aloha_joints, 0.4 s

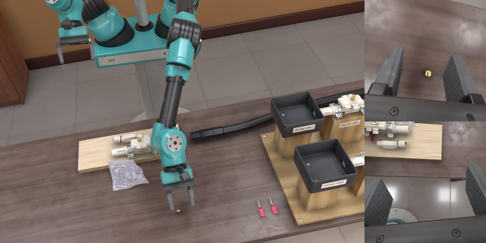R joints -9 7 128 93 -19 62, 489 -211 309, 70 3 -71, 22 -96 18, 94. L joints -9 78 52 -76 24 -108, 963 85 66, 69 5 -72, 10 -100 2, 52. Camera 1591 115 1085, -69 0 -73, 10 99 -9
[-0.151, 1.366, 0.904, -1.334, 0.420, -1.881, 0.56, -0.156, 0.129, 2.226, 1.628, -0.331, 1.089, 1.00]

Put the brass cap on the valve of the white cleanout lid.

[-0.148, 1.376, 0.892, -1.364, 0.417, -1.888, 0.56, -0.155, 0.129, 2.226, 1.628, -0.330, 1.089, 1.00]
